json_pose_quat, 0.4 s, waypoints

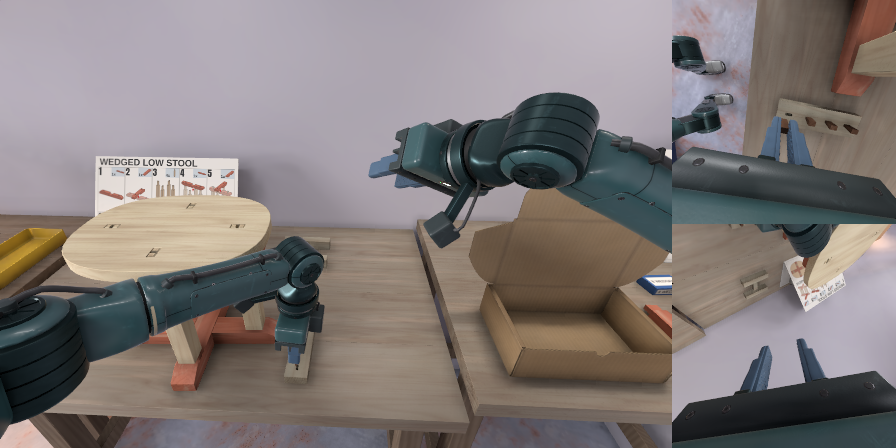R 514 -185 406, 84 29 -45, -7 89 45, 36. L 510 -31 77, 3 8 -100, 96 -30 0, 10. Base. Camera 118 -20 579, 84 -19 -51, -22 -98 0
{"right": {"position": [0.514, -0.185, 0.406], "rotation": [0.477, 0.082, 0.848, 0.218], "gripper": 0.036}, "left": {"position": [0.510, -0.031, 0.077], "rotation": [0.025, -0.804, -0.593, -0.035], "gripper": 0.010}, "base": [0.000, 0.000, 0.000]}

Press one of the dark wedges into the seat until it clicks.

{"right": {"position": [0.513, -0.185, 0.405]}, "left": {"position": [0.398, -0.011, 0.197], "rotation": [0.021, -0.875, -0.482, -0.040], "gripper": 0.000}}
